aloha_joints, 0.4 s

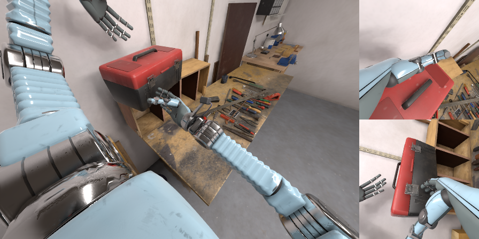R joints 55 2 -67 98 29 -18 142, 280 393 428, -62 71 34, 62 71 -33, 108, tips 16 22 126, 27 183 112, 6 193 117, -14 184 111, -40 174 81. L joints -2 93 60 71 81 -102 79, 359 617 628, 59 -66 -47, -39 -74 55, 93, tips 110 -75 71, 37 -176 119, 6 -192 116, -15 -186 110, -43 -176 76. Torso joints 574. Camera 73 57 685, 51 49 -71, 70 -72 0
[-0.028, 1.618, 1.041, 1.233, 1.418, -1.780, 1.378, 0.86, 0.110, -0.075, 0.071, 0.037, -0.176, 0.119, 0.006, -0.192, 0.116, -0.015, -0.186, 0.110, -0.043, -0.176, 0.076, 0.966, 0.037, -1.166, 1.707, 0.500, -0.309, 2.473, 1.00, 0.016, 0.022, 0.126, 0.027, 0.183, 0.112, 0.006, 0.193, 0.117, -0.014, 0.184, 0.111, -0.040, 0.174, 0.081, 0.574]

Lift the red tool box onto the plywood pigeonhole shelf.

[-0.010, 1.586, 1.041, 1.543, 1.471, -1.834, 1.666, 0.86, 0.110, -0.074, 0.070, 0.037, -0.176, 0.119, 0.007, -0.193, 0.117, -0.015, -0.186, 0.110, -0.043, -0.176, 0.076, 0.850, -0.056, -1.186, 1.791, 0.334, -0.439, 2.508, 1.00, 0.016, 0.023, 0.126, 0.028, 0.183, 0.112, 0.005, 0.193, 0.116, -0.014, 0.184, 0.111, -0.040, 0.174, 0.081, 0.574]
